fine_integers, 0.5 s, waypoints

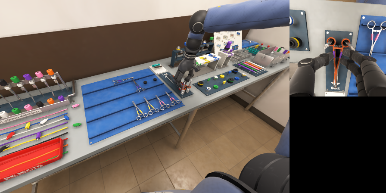R 675 -421 57, 0 0 -100, -20 98 0, 21, tips 0 -24 176, 15 22 178, -15 17 178. Base. Head -14 44. Camera 135 -27 537, 69 -17 -70, -24 -97 0
67487,-42123,5716,-3218,31201,-3,2095,0,-2367,17645,1517,2245,17813,-1517,1710,17810,0,0,0,-2456,7705

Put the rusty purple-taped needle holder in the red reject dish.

67523,-42124,8453,-3215,31204,-2,363,0,-1241,17255,1517,1539,17584,-1517,1190,17532,-1,1,0,-2437,7706
